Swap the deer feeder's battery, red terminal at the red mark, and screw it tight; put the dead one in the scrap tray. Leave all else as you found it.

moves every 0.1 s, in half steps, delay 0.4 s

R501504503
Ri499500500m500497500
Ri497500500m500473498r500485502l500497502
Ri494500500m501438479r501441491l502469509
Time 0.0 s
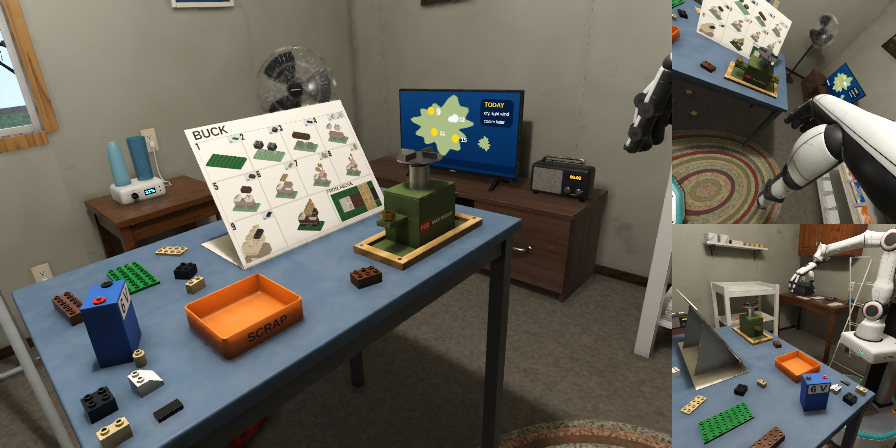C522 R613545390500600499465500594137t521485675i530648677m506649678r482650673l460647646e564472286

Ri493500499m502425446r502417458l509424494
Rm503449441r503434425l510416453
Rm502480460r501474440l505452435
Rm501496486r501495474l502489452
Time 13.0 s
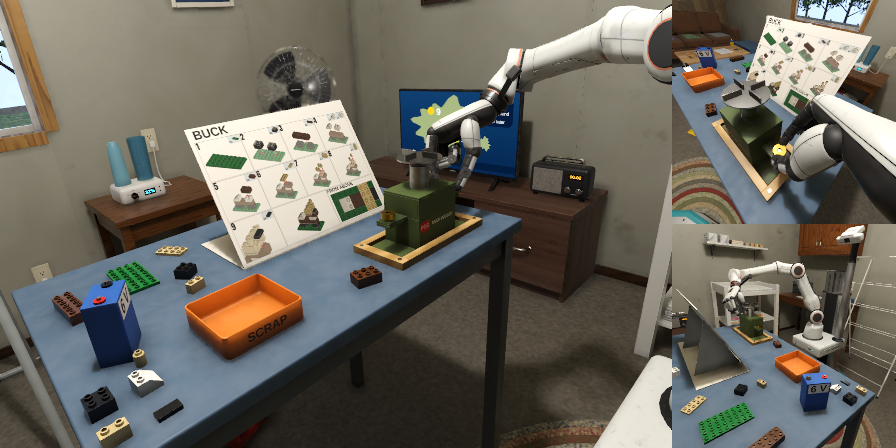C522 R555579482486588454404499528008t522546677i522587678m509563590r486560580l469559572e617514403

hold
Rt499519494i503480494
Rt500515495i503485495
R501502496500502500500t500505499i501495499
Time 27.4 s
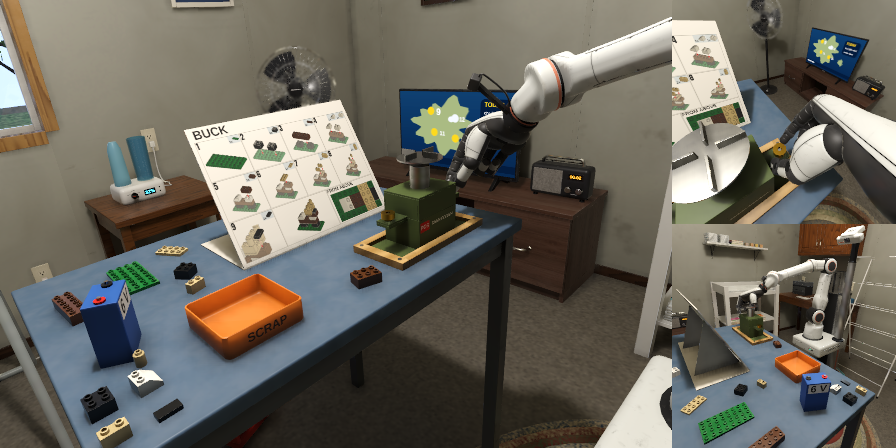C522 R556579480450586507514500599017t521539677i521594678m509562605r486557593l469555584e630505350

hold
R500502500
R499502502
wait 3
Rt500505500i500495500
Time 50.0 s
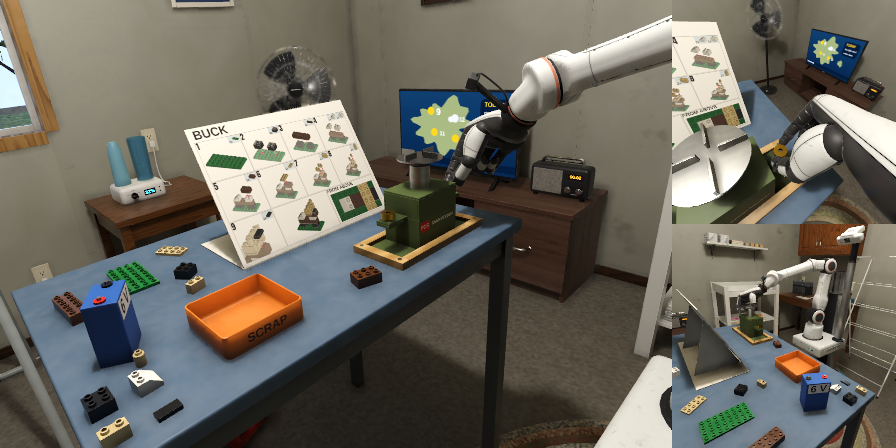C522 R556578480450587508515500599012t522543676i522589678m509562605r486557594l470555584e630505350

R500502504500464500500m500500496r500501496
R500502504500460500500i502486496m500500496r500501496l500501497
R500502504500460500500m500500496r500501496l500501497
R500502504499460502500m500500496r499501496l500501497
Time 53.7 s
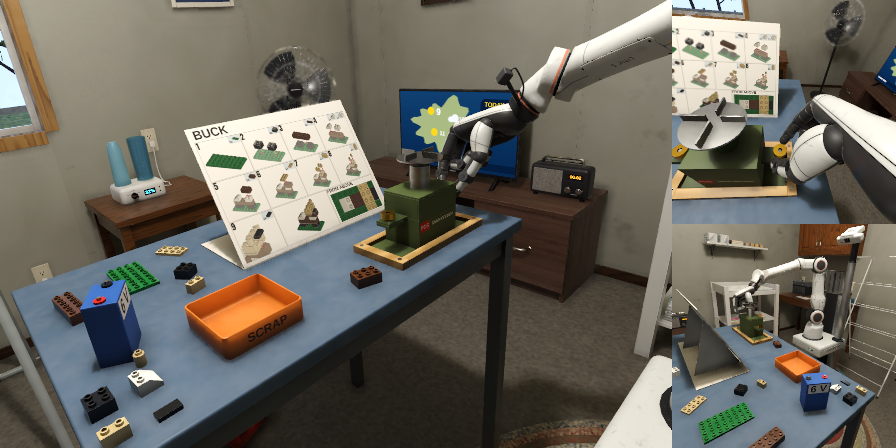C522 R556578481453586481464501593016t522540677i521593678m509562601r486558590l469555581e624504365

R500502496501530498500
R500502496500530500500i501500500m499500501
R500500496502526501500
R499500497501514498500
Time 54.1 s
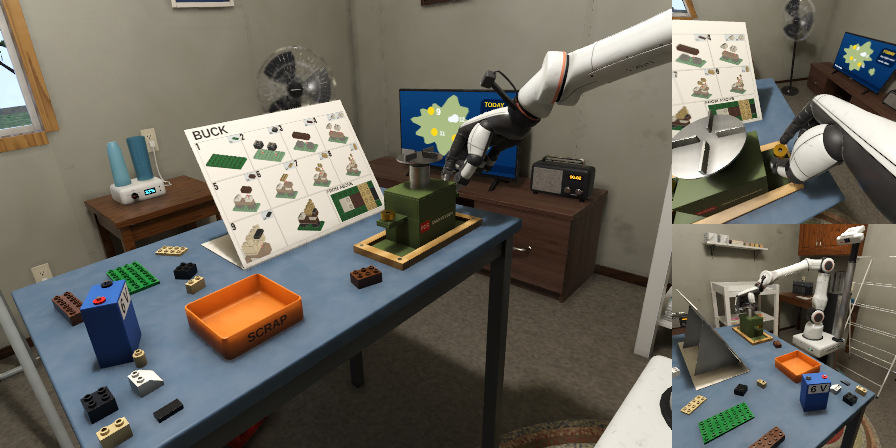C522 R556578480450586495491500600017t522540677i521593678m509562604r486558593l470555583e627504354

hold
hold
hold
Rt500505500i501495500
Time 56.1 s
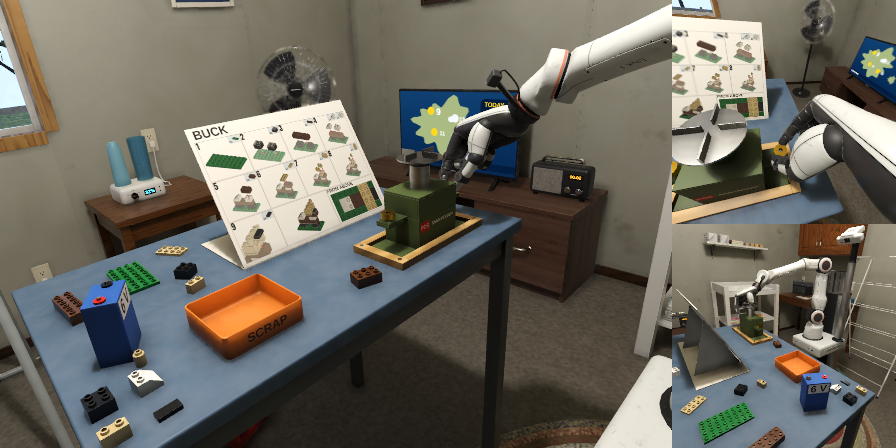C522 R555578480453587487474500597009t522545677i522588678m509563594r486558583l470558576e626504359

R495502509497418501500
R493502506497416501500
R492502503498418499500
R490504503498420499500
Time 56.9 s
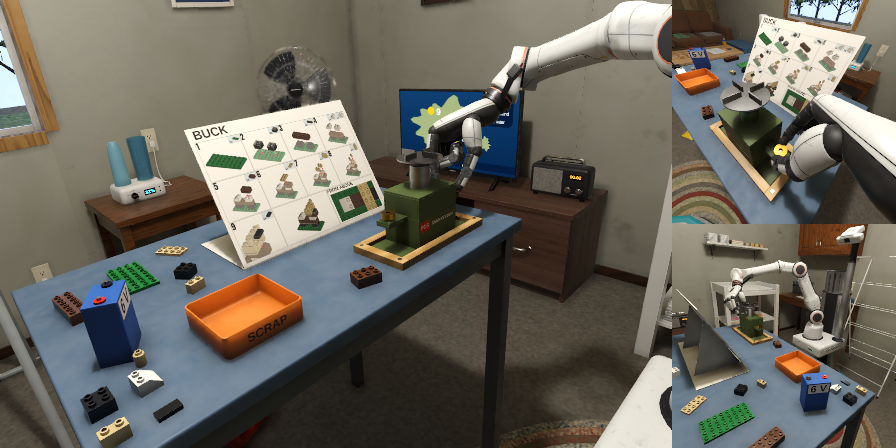C522 R555578481481588456408500539010t523545677i522588678m510564589r486560580l469559572e618512399

hold
hold
R501502498498504499500t498513496i502488497
R503502499500508500500t499506499i501495499
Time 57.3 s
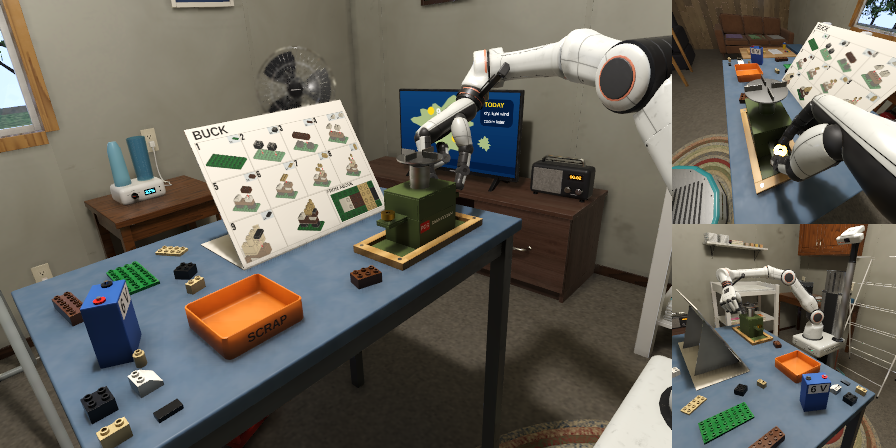C522 R554578481503587452400500493010t522544677i522587678m510564589r486561579l469559572e611525418

R505502498500524500500t500499500i500501500
R507502498500544500500
R510502495500562500500t500499500i499501500
R511502494502574501500t500498500i499501500
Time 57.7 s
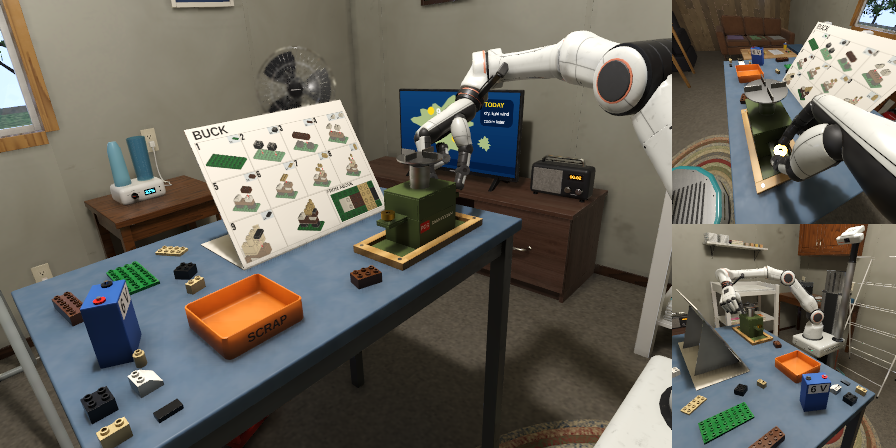C522 R554578481503587450400500495010t522544677i522588678m510564589r486561579l469559572e611526419

R511500494504580501500t501497500i500503500
R511498494504584501500t500497500
R510500491504586501500m500499507r500500504l501498505
R509500488504584500500m500499506r500498505l500498504
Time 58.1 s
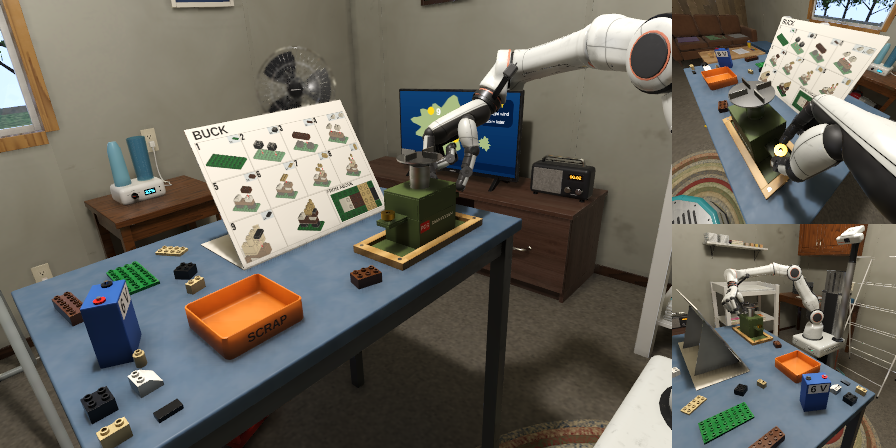C522 R555578481489586450403501523013t522543677i522590678m510564589r486561579l469559572e616518408

R506500490504566500500i499500500m500499510r501497510l500497508
R504498491504550500500m499501506r501499506l500499505
R503500493503544499500m499501505r500500505l501500504
R501502492501544498500m499500503r499500503l501500502
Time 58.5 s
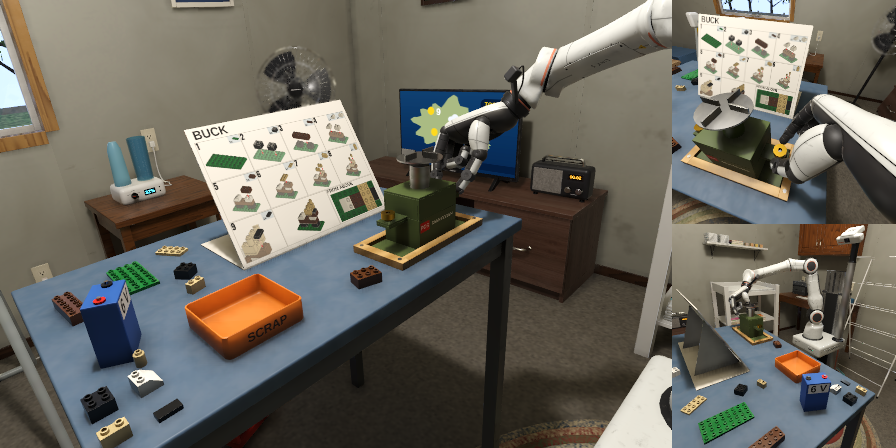C522 R555578481463586465433501574017t522540677i522593678m510563591r486560580l469559573e622506382

R501502492501542498500m500500503r499500503l501500502
R500500494503538499500m500500503r500500503l500500502
R500500494503534499500m500500503r500499502l500500502
R498502493501532498500
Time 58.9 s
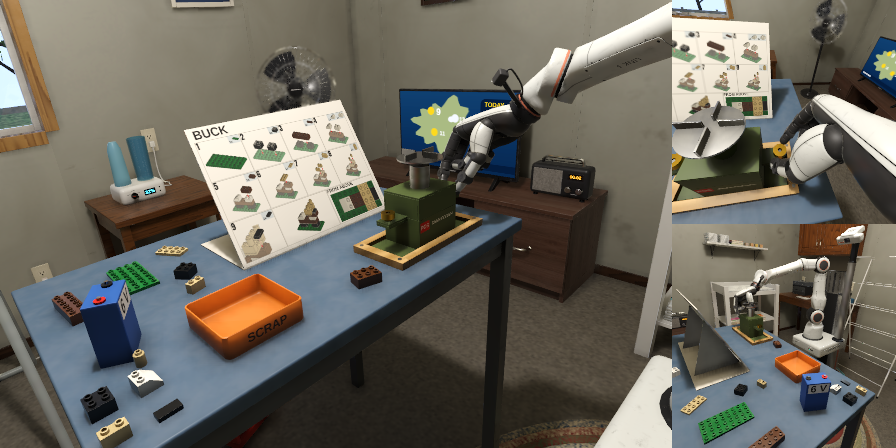C522 R556578481452586484470500595018t522539677i521594678m509563600r486558589l469556581e625504362

R498502495501530498500l501499501
R499500497501528498500i501499500m499500501
R501500498500516500500
R500500500502506501500
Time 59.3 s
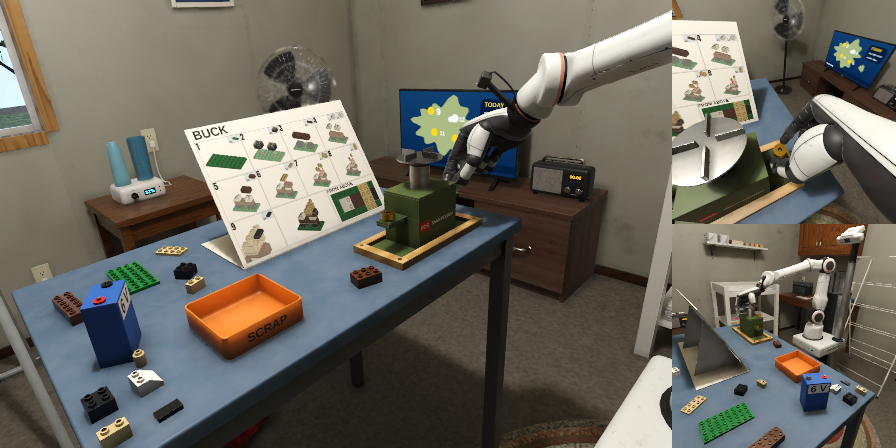C522 R556578480450586500501500600017t522539677i521594678m509562605r486557593l469556584e628504353

Rt499500499
hold
Rt499504500i500496500
Rt500504500i501494500
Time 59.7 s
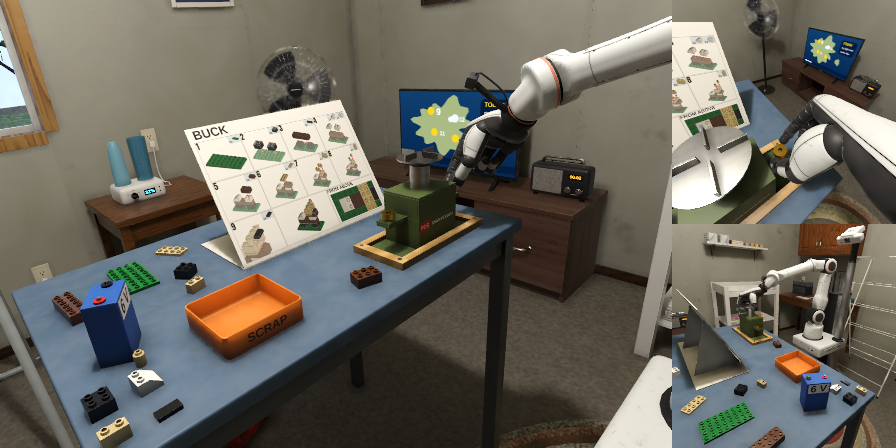C522 R556578480450586509517500598017t522539677i522593678m508562605r486557594l470555585e630505350

R500502500500498500500t500505500i501494500m499500500
R500502500500496500500t500505500i500498500
R500502500500496500500t501505499i500494498m500500499r500500499l500500499
R500502500500496500500t501510497i501488496m501500496r500500496l501501497
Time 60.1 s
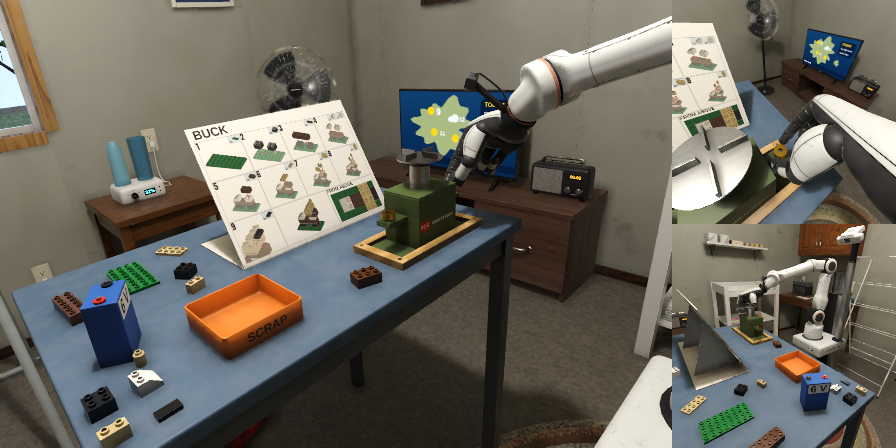C522 R556578480450586509517499598014t521541677i523591679m508562605r486557594l470555585e631505350

R502504501500492500500t502514496i502483495m501500495l501501496
R502504501498484499500t501514496i501484495m501500495r500500496l501501496
R501502503498476499500t501515496m501500496r500500496l501501496
R501502503500470500500m500500496r500501496
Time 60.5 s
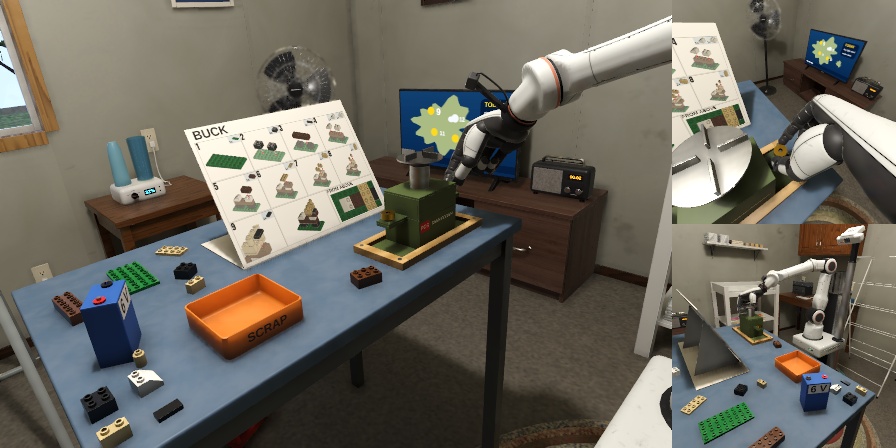C522 R556578480450586508515499599011t521544677i523589679m508562605r486557593l470555584e630505350

R503502503500466500500m500500496r500501496l500501497
R503502503500462500500t500515496m500500496r500501496l500501497
R500502504500460500500m500500496r500501496l500501497
R500502504499460502500t499514496m500500496r500501496l500501497
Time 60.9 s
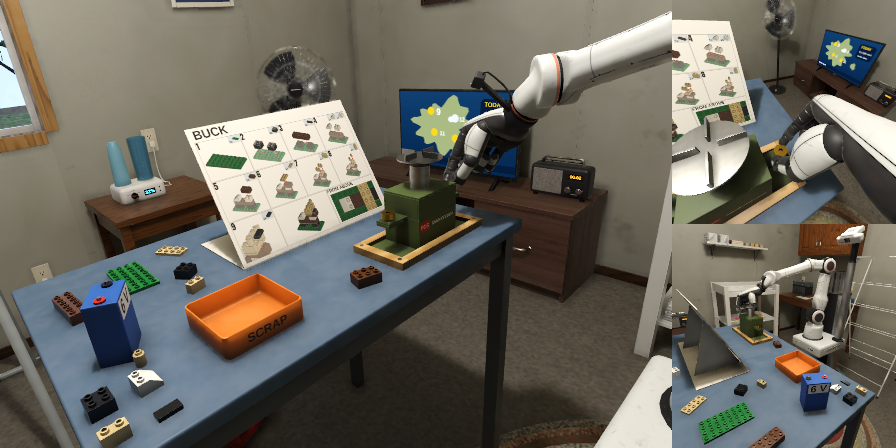C522 R555578480450587502504500600010t522544677i522588678m509562599r486557588l470557579e629505352

R500502504499458502500m500500496r499501497
R500502504499458502500
R498502506499446502500t499515496m500502498r499502499l500501499
R495502507500428500500
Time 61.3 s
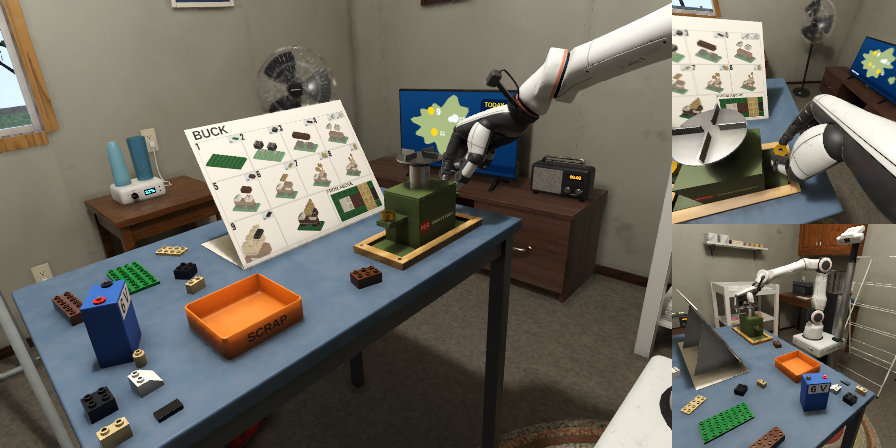C522 R555578480453587487474500596010t523544677i522588678m509562593r486558582l470558574e625504359

R495502507498418499500
R493504506497416501500
R492504505497418501500
R492502503497420501500t498514496r500501499
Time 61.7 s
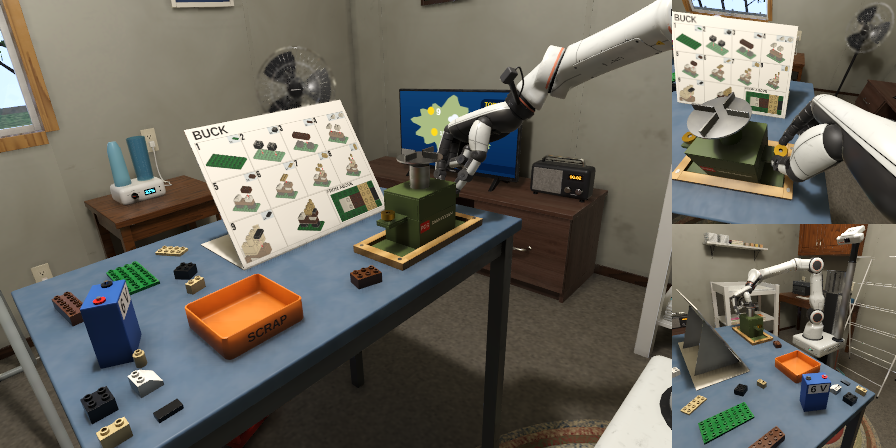C522 R555578481460587471440500580010t522544677i522587678m510564590r485560580l469560573e623505373

R491504501496426499500
R492504499496436499500
R496502499496460499500
hold
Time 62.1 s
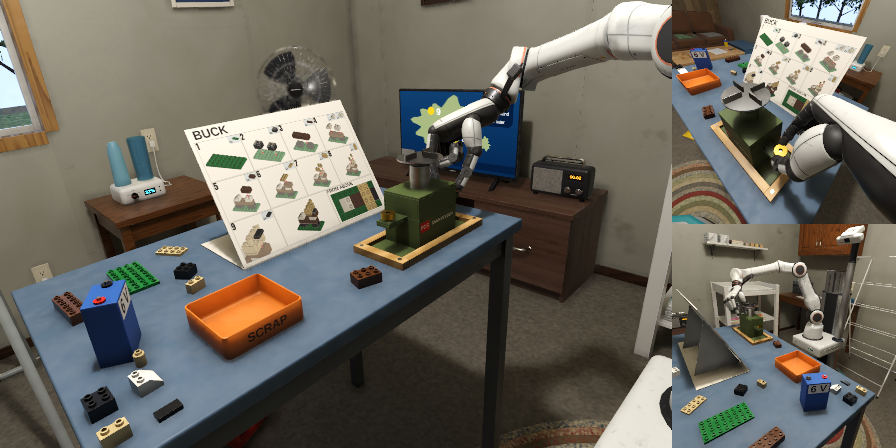C522 R555578481485588454405500531011t522544677i522587678m510564589r485560580l469560572e618513400

hold
hold
R503504499498502499500t499512497i502488497
R504502500500508500500t500505499i501495499
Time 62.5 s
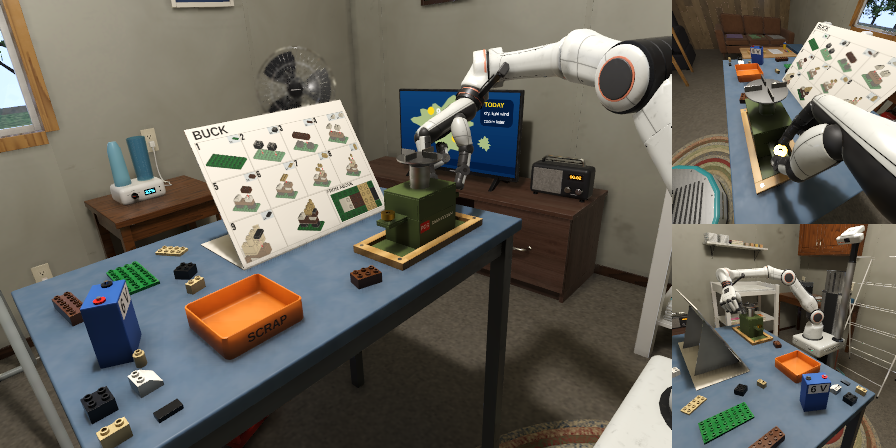C522 R554578481503587452400500494011t522544677i522587678m510564589r486561579l469560572e611525418

R506502500500526500500t500499500i500501500
R507502498500544500500
R510502495502560501500t500498500i500501500
R511502494502572501500t500498500i500501500
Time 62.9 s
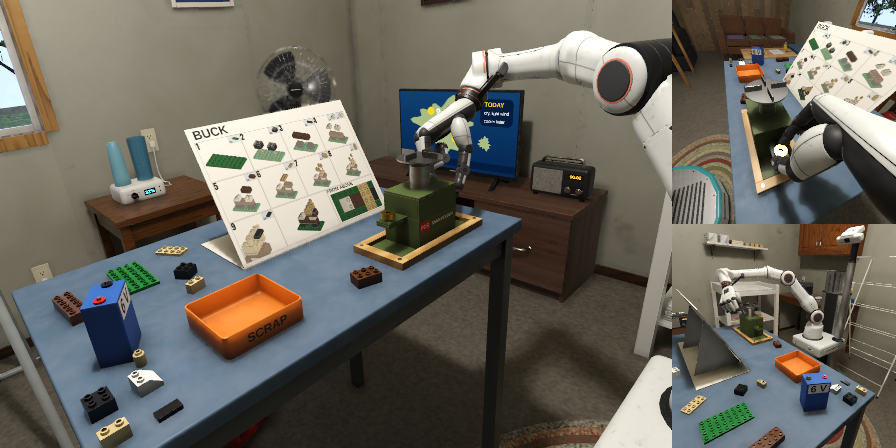C522 R554578481503587450400500495011t521544677i522588678m510564589r486561579l469560572e611526419

R511500494504578501500t500497500i499503500
R511500494504582501500i499502499
R511498489504586501500m500500503r500498503l500499502
R509500488504582501500i500501500m500498509r500497509l501497506
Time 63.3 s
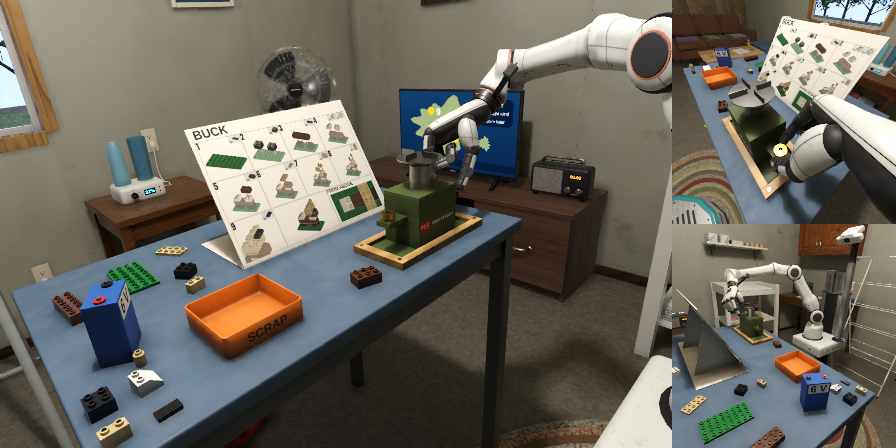C522 R555578481486586452404501530014t521542677i522590678m510564589r486561579l469560572e616517408

R506500490504566500500m500499506r500499507l502495506
R504500491503552499500m499499509r500499504l501499505
R501500492503544499500m499499507r500500503l500500504
R501502492503542499500m499499507l500500505
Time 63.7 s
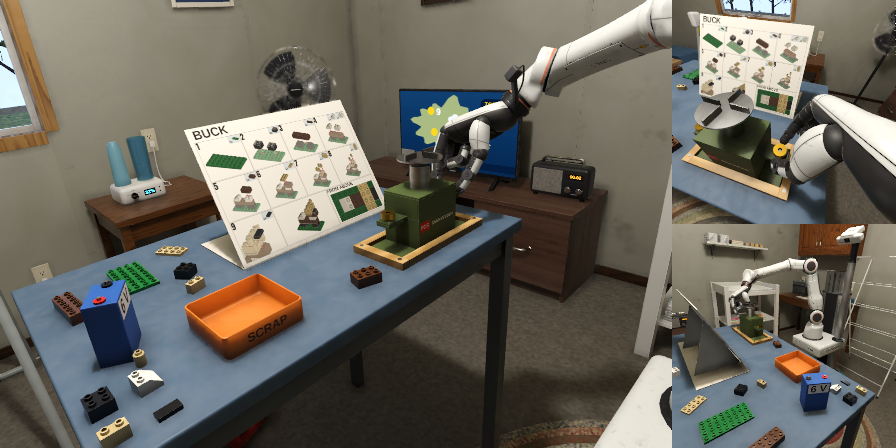C522 R555578481463586465433501574018t521539677i521592678m510564590r486560580l468560573e622506382

R501502492503542499500m500500503r500500503l501499504
R500500494501540498500m500501502r500500503
R500500494501536498500r500500503l501500501
R500502496501530498500m500500501
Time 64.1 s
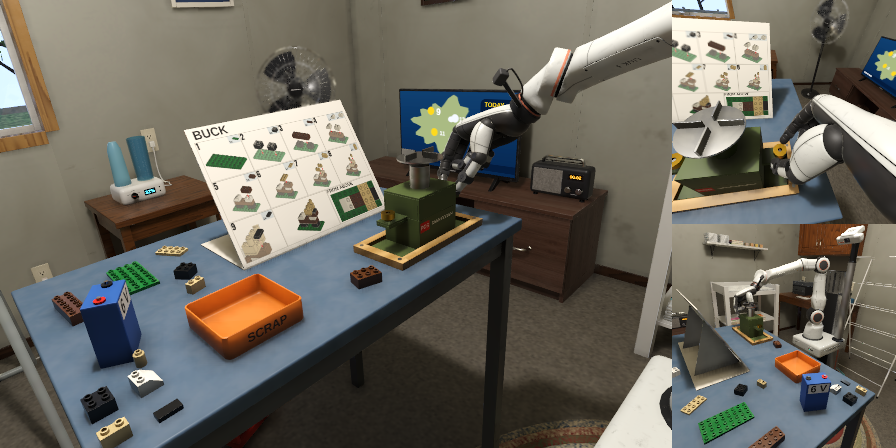C522 R556578480451586486473501596017t521539677i522594678m509561602r486558589l469556581e625504363

R498502495503528499500r500499502
R498502495502528501500
R499500497500520500500
hold
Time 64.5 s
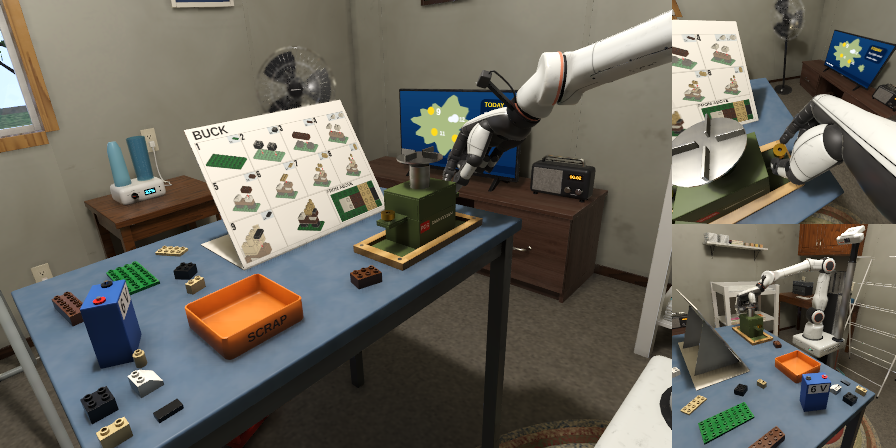C522 R556578480450587500501500600017t521539677i522594678m509562605r486558593l470556584e628504353

hold
hold
R501502498500498500500t500503500i500498500
Rt500506500i500495500
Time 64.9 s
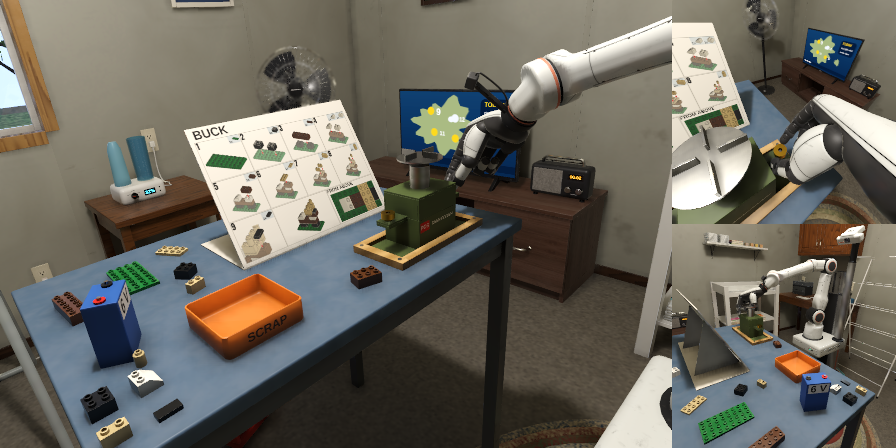C522 R556578480450586509518500598017t521539677i522594678m509562605r486557594l470556584e631505350

R502502501500496500500i500495500
Rt500505500i500494500
R500502500500496500500t500503499i500497499
R500502500500492500500t501509497i501492497m500500497r500501497l500500498
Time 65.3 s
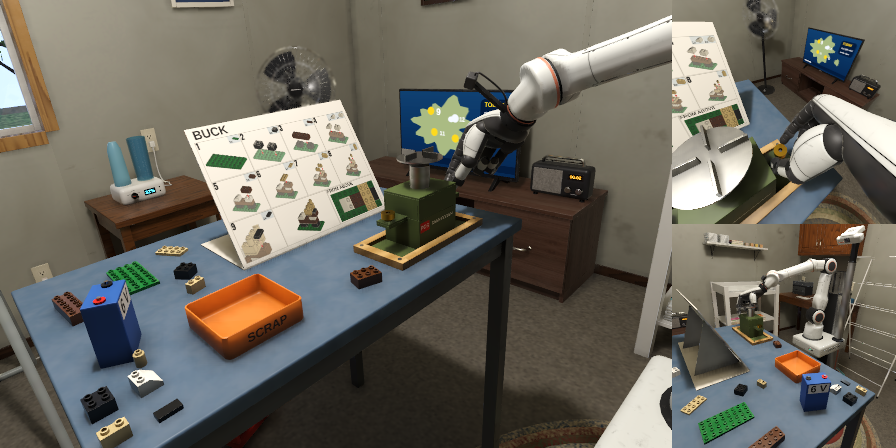C522 R556578480451587509517500599015t521541677i522593678m509562605r486557594l470556584e630505350

R501504503500484500500t501514496i502486496m500499495r500500496l501500496
R501502503500476500500t501515496i502485496m500500495r500500496
R501502503500470500500m500500495r500500496l501501496
R500502504500466500500m500500495r500500496l501501496
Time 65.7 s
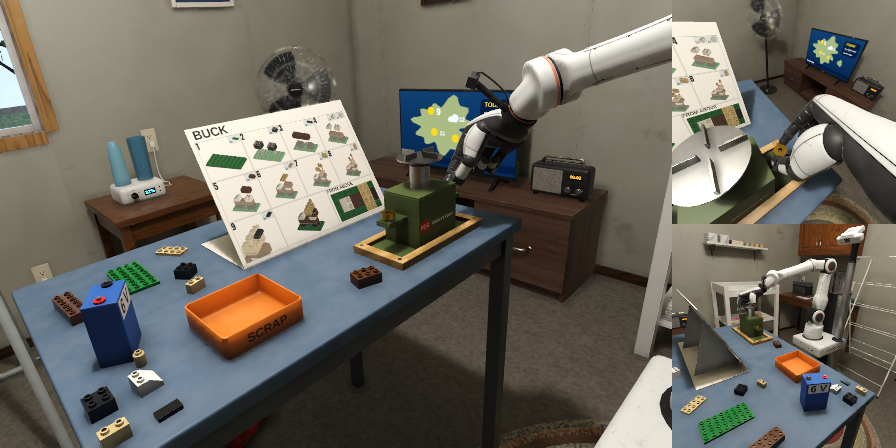C522 R556578480451587507514500599010t521544677i522590678m509562605r486557594l470556584e630505350

R500502504500462500500m500500496r500501496
R500502504500460500500m500500496r500501496l500501497
R500502506499460502500m500500496r500501496l500501497
R500502506499458502500m500500496r499501496l500501497
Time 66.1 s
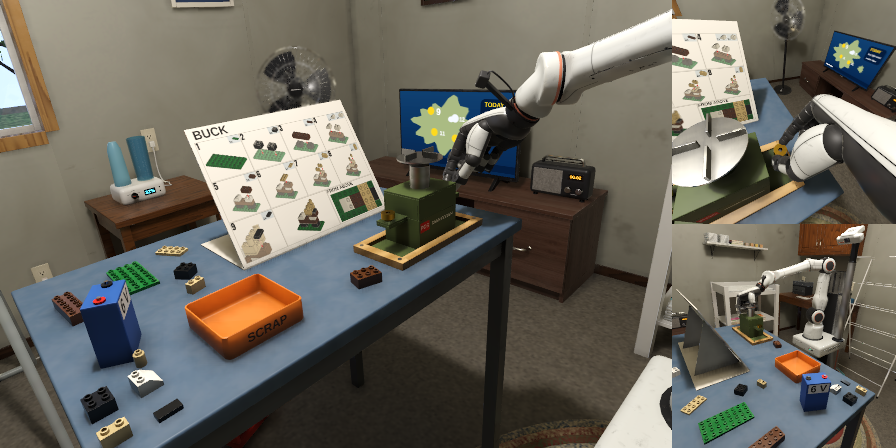C522 R556578480451587499498500600009t521545676i522589678m509562599r486557589l470556580e628504353

R500502504501458503500m500501496l500501497
R498502506499446502500r499502498
R495502507500428500500m500502498l500501499
R493504508498418499500
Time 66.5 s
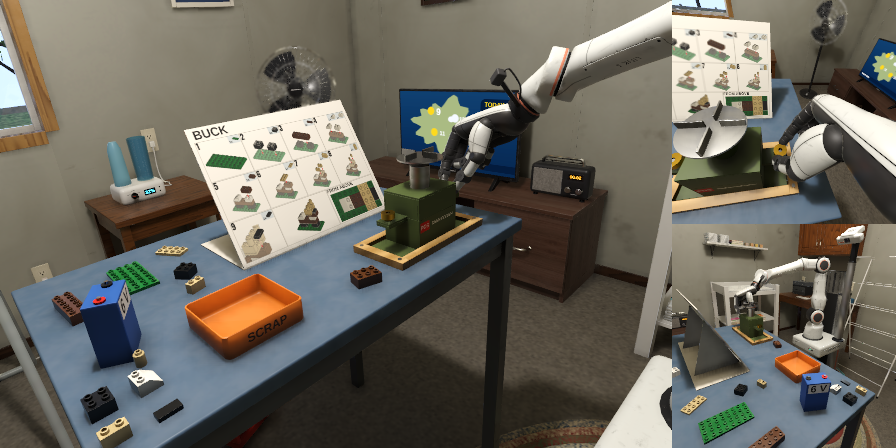C522 R556578480454587483466500594009t521545677i522588678m510562593r486558583l470558575e625504362

R491504507497418501500r500502499
R490504505497418501500
R490504503496420499500
R491504501496426499500
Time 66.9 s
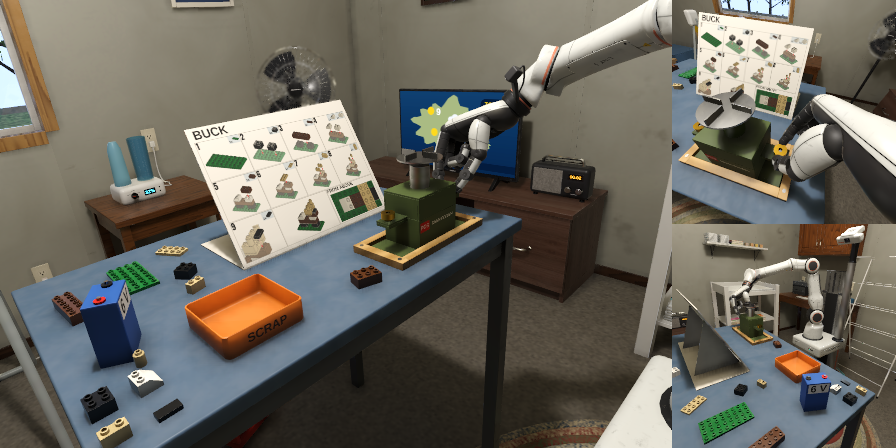C522 R555578481466588466428499570010t521546676i522589678m510564589r486559580l469559573e622506379

R492504499496434499500
R494504498496460499500
R497504497496484499500
hold
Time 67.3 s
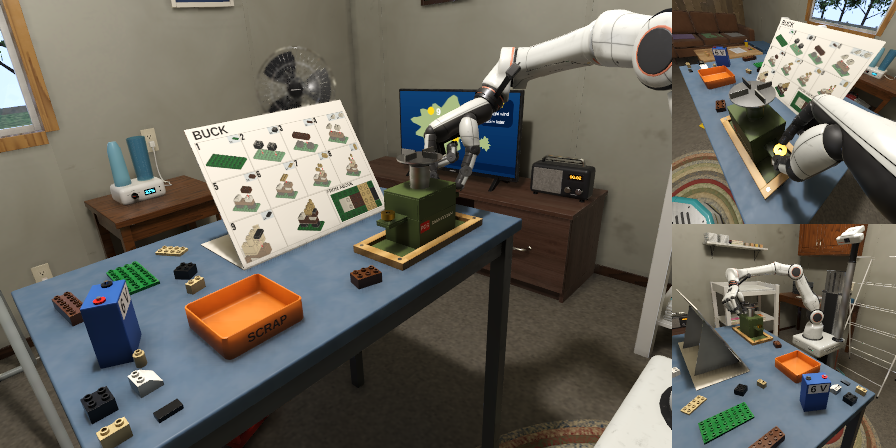C522 R555578481491588453402500518010t521545677i522588678m510564589r486561580l469559572e616516406

hold
hold
R501502496
R501500496
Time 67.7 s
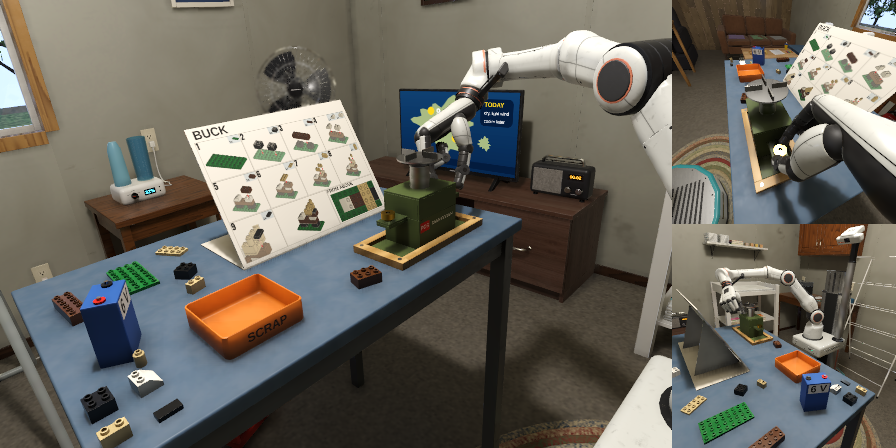C522 R554578481503587451400500493010t521545677i522588678m510564589r486561580l469559572e611526419

R501498496
hold
R501496498
R501502498
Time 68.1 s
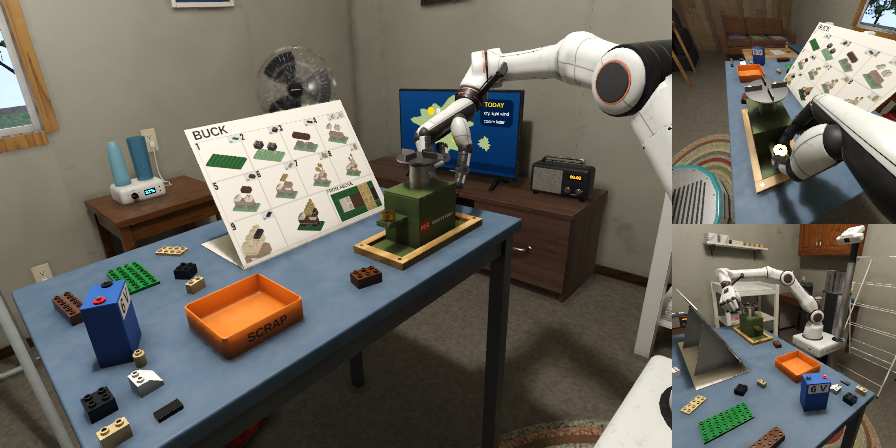C522 R555578481504587451400500493010t521545676i522588678m510564589r486561580l469559572e611526419

hold
hold
hold
hold
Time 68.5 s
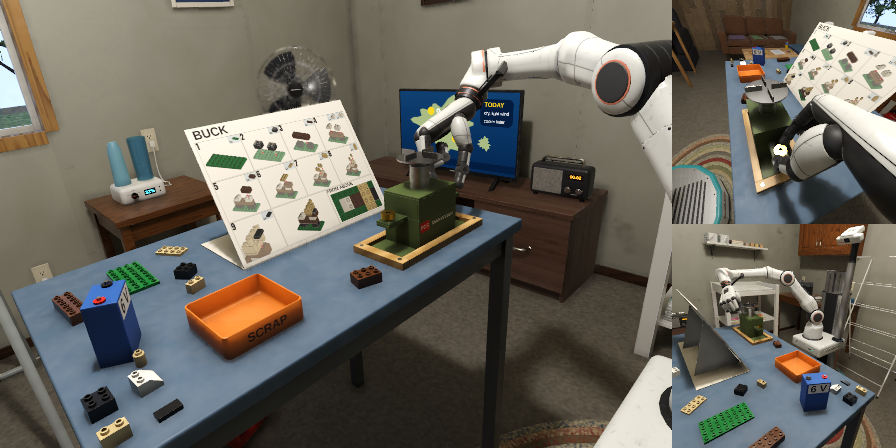C522 R555578481504587450400500493010t520545676i522588678m510564589r486561580l469559572e611527419

hold
R501502496500502500500t501508498i501492498
R501502496500510500500t500501500i500499500
R503502497500526500500t500499500i500501500
R508502497500544500500t500499500i500502500
R510502495502560501500t501498500i500502500
R510500495504572501500t501497500i500503500
R510498495504578501500t500497500
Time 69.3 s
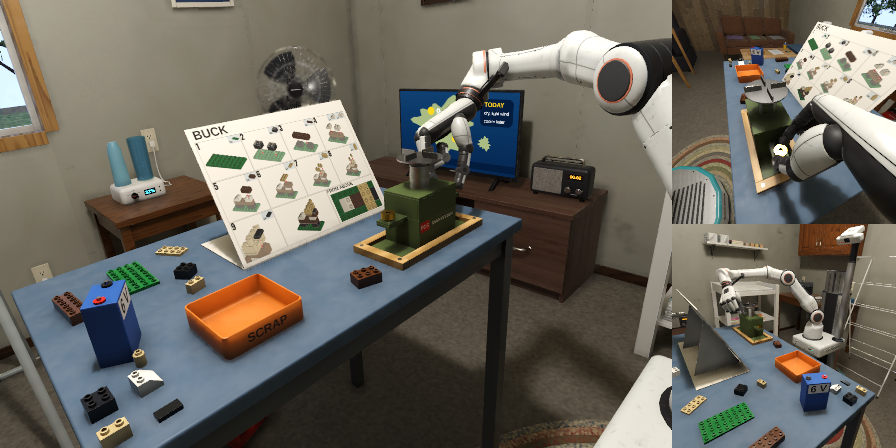C522 R555578481502587450400500496011t520545677i522589678m510564589r486561580l469559572e611525418

R509500493504582501500t500498500m500500503r500499502l500499502
R510500491504586501500m500498509r500498506l500499504
R509500488504582501500t501499500m500499506r500499504l500498504
R506500490504566500500m499499508r500498508l501497508
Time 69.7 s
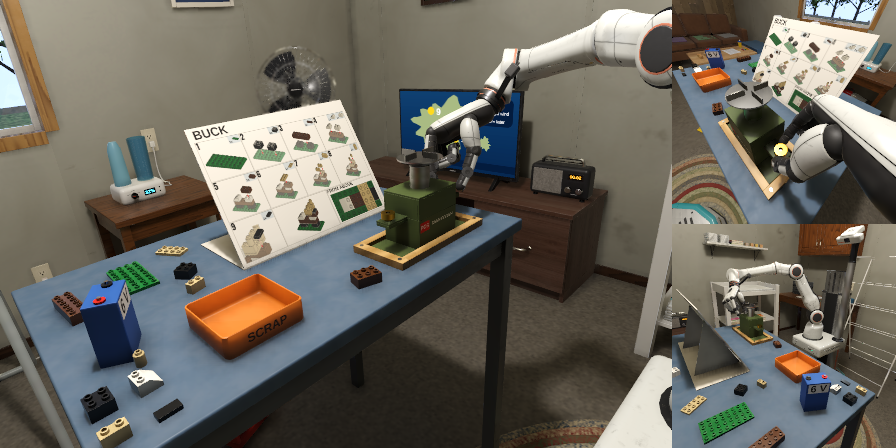C522 R555578481486586451404501530014t520543677i522591678m510564589r486561580l469559572e618514402

R504500491503552499500m499501505r500498507l501498506
R503500493503544499500m499502505r500499507l500501504
R502502494503542499500m500500503r500500503l501500503
R501502492503542499500m500500503r500500502
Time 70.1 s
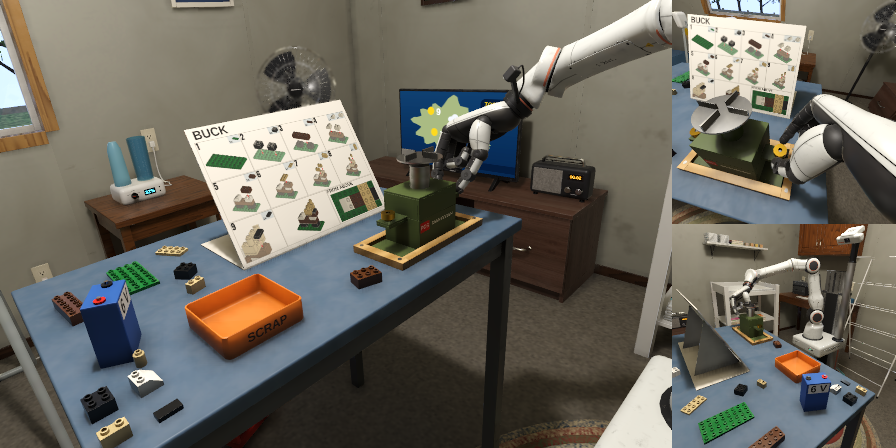C522 R555578481458586471444501583017t521540677i522593678m510562596r486559585l469558576e622505375

R501502492501540498500
R500500494501534498500m500499502
R500500496501530498500
R500502496501530498500m500499501
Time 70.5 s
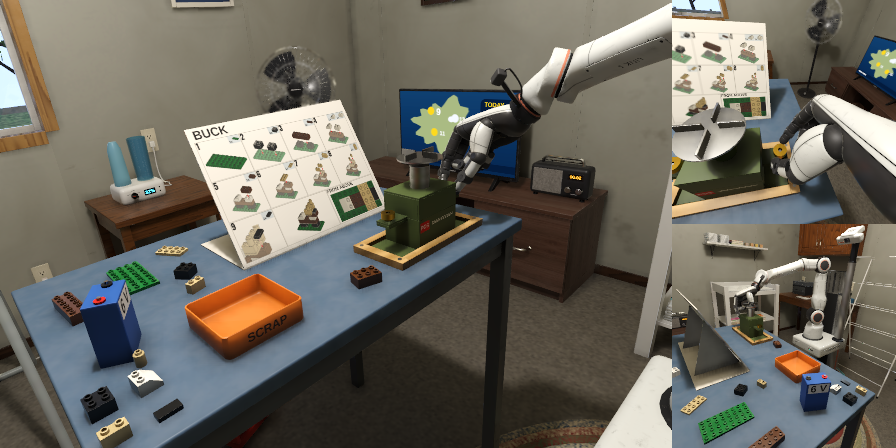C522 R556578480451586488477500597018t521540677i522594678m509563602r486557593l469556583e625504359

R498502495501530498500m500500501
R499500497503518499500
hold
R500504500500500500500
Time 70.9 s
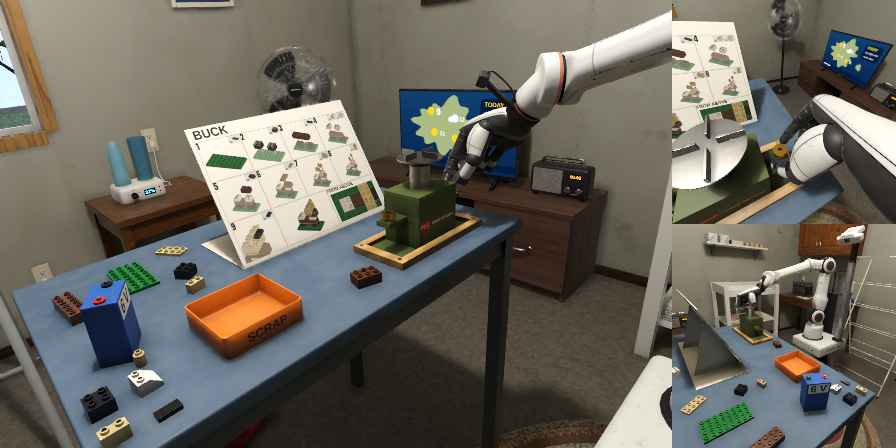C522 R556578480450586501503500600017t521540677i522594678m509562605r486557594l470556584e629505352

hold
hold
Rt500502500i500496500
R502502501500498500500t500505500i500494500
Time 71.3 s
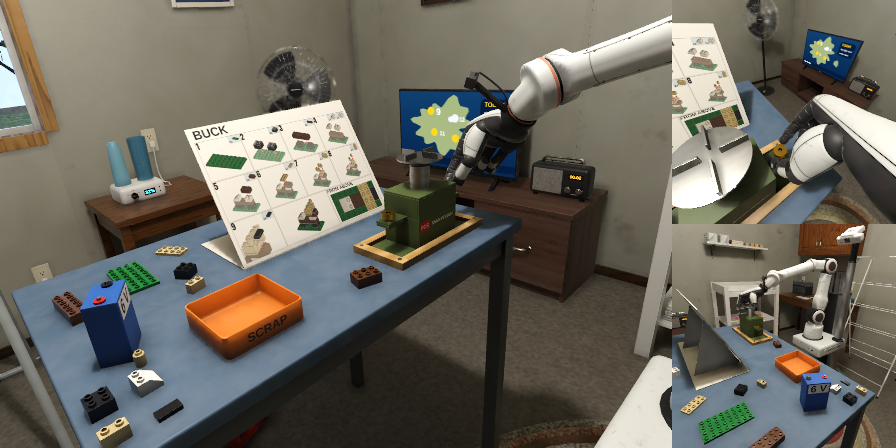C522 R556578480451586509517499598017t521540677i522593678m509562605r486557594l470556584e631505350

Rt500505500i500493500
R500502500500496500500t500505500i500493500
R500502500500494500500t500501500i500497499
R500502500500492500500t500505498i501492497m500500498r500500499l500500499
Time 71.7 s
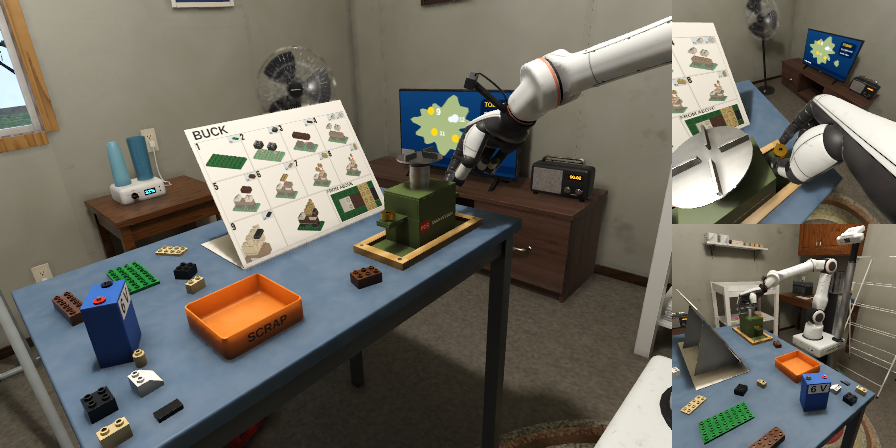C522 R556578480451587509517499599015t521541677i522591679m509562605r486557594l470556584e631505350

R500502500498484499500t501511497i502487496m500499495r500500496l501500496
R501502503498476499500t501515496i503483495m500499495
R501502503500472500500t501513496m500500495r500500496l501501496
R501502503502468501500t501513496m500500495r500500496l501501496
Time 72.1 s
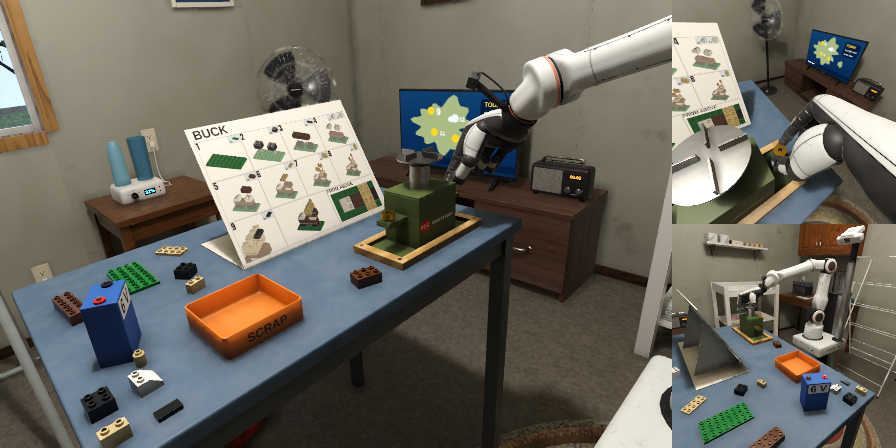C522 R556578480450587507513499599010t521544677i522588679m509562606r486557594l470556584e630505350

R500502504500462500500m500500496r500500496
R500502504499460502500m500500496r500501496l500501497
R499502504499458502500m500500496r500501496l500501497
R499500504499458502500m500500496r499501496l500501497
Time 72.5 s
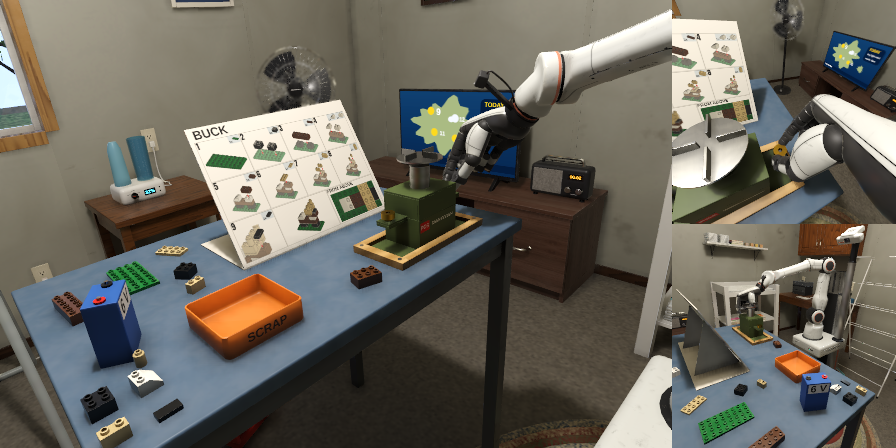C522 R556578480451587498495500600008t522546676i522587679m509562599r486557589l470556579e628504353

R499500504499460502500m500500496r499501497l500501497
R498502506499446502500
R495502507500428500500m500501497r500502498l500501499
R493504508498418499500
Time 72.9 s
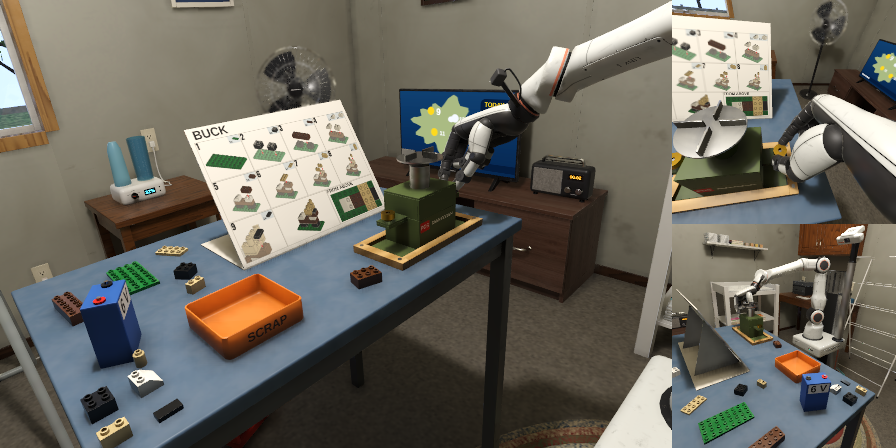C522 R555578480454587483466500594008t521545676i522587678m509562594r486558583l470558575e625504362

R493502506497416501500
R492502503497418501500m500501500r499502499
R491502501497422501500
R491504501496428499500
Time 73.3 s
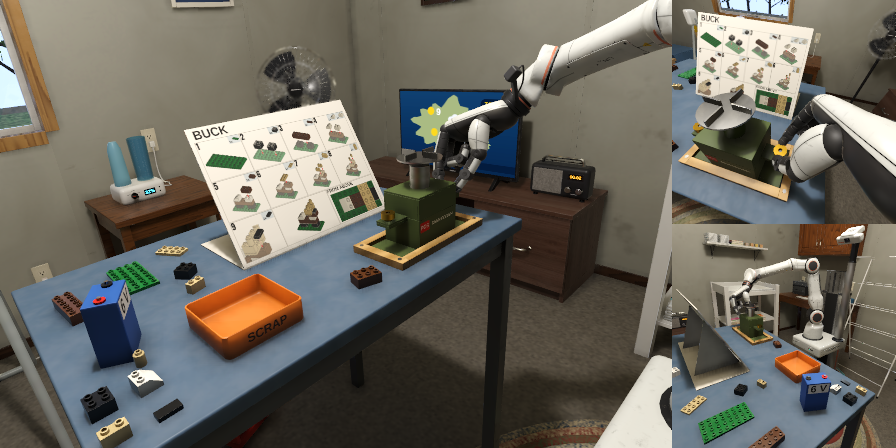C522 R555578481463587468434500575008t521545676i522587678m510562590r486559581l469559573e622506379

R492504499496436499500
R494502498496460499500
hold
hold
